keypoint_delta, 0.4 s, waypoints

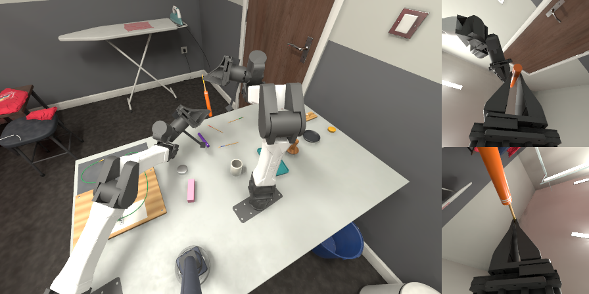R -57 337 633, -97 -12 22, -16 -39 -91, 3. L -57 454 579, 71 -47 53, -33 44 83, 14. Camera 642, 0 76 65, 100 0 0

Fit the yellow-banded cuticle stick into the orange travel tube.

R505522489500498495501502504 L500500500501498497498502504
